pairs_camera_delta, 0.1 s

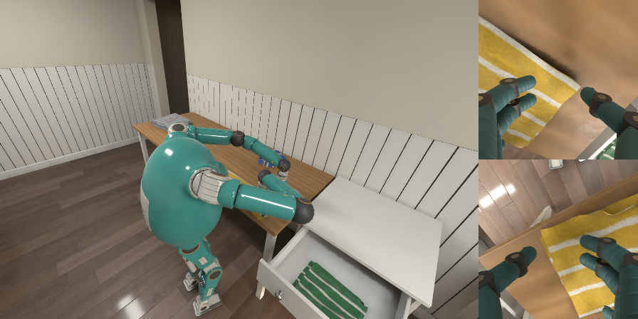R 118 283 1112, -5 84 54, -35 -51 78, 49, tips 0 -34 146, 12 32 147, -12 33 147. L 228 232 1200, -6 85 52, 95 21 -24, 50, tips 0 34 145, 12 -33 147, -12 -33 147. Base. Camera 1666, 5 -85 -52

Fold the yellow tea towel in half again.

R: position x=-2 y=+11 z=+10 rotation rx=+0.8 ry=-0.6 rz=+0.3 grip=-1 thumb thumb_x=+0 thumb_y=-1 thumb_z=+0 index index_x=+0 index_y=+0 index_z=+0 middle middle_x=+0 middle_y=+0 middle_z=+0 | L: position x=-2 y=+13 z=+8 rotation rx=+0.4 ry=-0.3 rz=+0.6 grip=-1 thumb thumb_x=+0 thumb_y=-1 thumb_z=+0 index index_x=+0 index_y=+0 index_z=+0 middle middle_x=+0 middle_y=+0 middle_z=+0 | base forward=+0 left=+0 turn_left=+0.0
